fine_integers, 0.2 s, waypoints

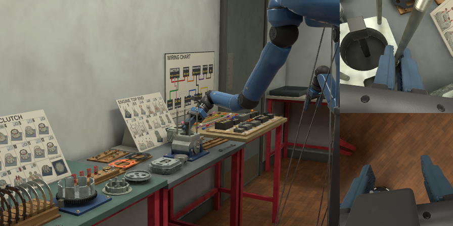R 363 -389 996, 44 -27 -86, -26 -95 17, 70. L 624 290 913, 6 76 -65, 100 -9 0, 11. Base. Camera -1074 1618 1349, 80 -58 -17, -59 -81 0
36277,-38926,99552,28050,-3098,7104,7000,62359,29029,91263,-17877,-16385,-8264,1099,0,0,0

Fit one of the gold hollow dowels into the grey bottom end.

36274,-38915,99556,28049,-3097,7103,7000,62371,29029,91275,-17876,-16381,-8269,2599,-2,-12,-2
